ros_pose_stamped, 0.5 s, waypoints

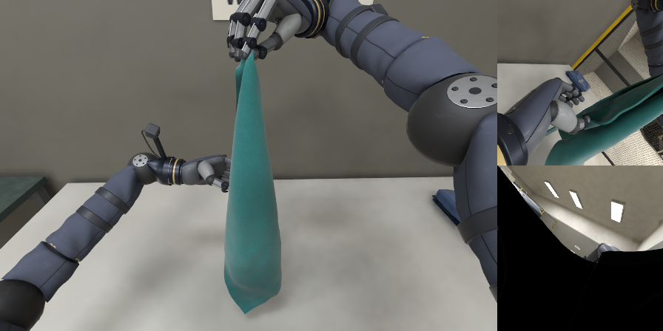R 503 2 1391, -51 57 -65, -43 48 76, 0, tips 19 43 125, 21 55 127, 4 47 126, -12 47 121, -28 49 109. L 539 16 1134, -62 -78 -13, -78 62 0, 33, tips 15 -23 124, 21 -70 125, 4 -71 126, -13 -71 122, -28 -74 109. Base. Head 0 33. Camera 139 0 1438, 84 0 -54, 0 -100 0
right_pose: {position: {x: 0.5026, y: 0.0015, z: 1.3906}, orientation: {x: 0.324, y: -0.847, z: -0.392, w: 0.152}}
right_gripper: {position: 0.0000}
right_thumb: {thumb_x: 0.0188, thumb_y: 0.0426, thumb_z: 0.1246}
right_index: {index_x: 0.0207, index_y: 0.0548, index_z: 0.1268}
right_middle: {middle_x: 0.0043, middle_y: 0.0473, middle_z: 0.1258}
right_ring: {ring_x: -0.0124, ring_y: 0.0468, ring_z: 0.1214}
right_little: {little_x: -0.0275, little_y: 0.0492, little_z: 0.1090}
left_pose: {position: {x: 0.5394, y: 0.0160, z: 1.1340}, orientation: {x: 0.326, y: -0.678, z: 0.287, w: 0.593}}
left_gripper: {position: 0.0330}
left_thumb: {thumb_x: 0.0153, thumb_y: -0.0229, thumb_z: 0.1238}
left_index: {index_x: 0.0208, index_y: -0.0705, index_z: 0.1254}
left_middle: {middle_x: 0.0039, middle_y: -0.0714, middle_z: 0.1257}
left_ring: {ring_x: -0.0129, ring_y: -0.0712, ring_z: 0.1219}
left_little: {little_x: -0.0276, little_y: -0.0740, little_z: 0.1090}
base: {forward: 0.0000, left: 0.0000, turn_left: 0.000}
head: {pan: 0.000, tilt: 0.576}

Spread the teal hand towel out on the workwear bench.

right_pose: {position: {x: 0.5024, y: 0.0015, z: 1.3908}, orientation: {x: 0.324, y: -0.847, z: -0.392, w: 0.152}}
right_thumb: {thumb_x: 0.0203, thumb_y: 0.0805, thumb_z: 0.1018}
right_index: {index_x: 0.0184, index_y: 0.0290, index_z: 0.1152}
right_middle: {middle_x: 0.0052, middle_y: 0.0358, middle_z: 0.1189}
right_ring: {ring_x: -0.0123, ring_y: 0.0470, ring_z: 0.1211}
right_little: {little_x: -0.0277, little_y: 0.0499, little_z: 0.1090}
left_pose: {position: {x: 0.5393, y: 0.0159, z: 1.1341}, orientation: {x: 0.326, y: -0.678, z: 0.287, w: 0.593}}
left_thumb: {thumb_x: 0.0155, thumb_y: -0.0229, thumb_z: 0.1238}
left_index: {index_x: 0.0208, index_y: -0.0705, index_z: 0.1251}
left_ring: {ring_x: -0.0129, ring_y: -0.0711, ring_z: 0.1219}
left_little: {little_x: -0.0275, little_y: -0.0740, little_z: 0.1090}
